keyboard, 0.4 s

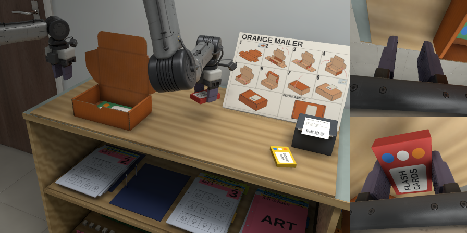R 117 496 1107, 0 100 0, 57 0 -82, 58. L -406 465 1195, 0 100 0, 91 0 -41, 32. Base. Camera 1404, 1 47 88, 100 -2 0

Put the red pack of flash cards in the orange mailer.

R> a68 r19 s49 q9 x3
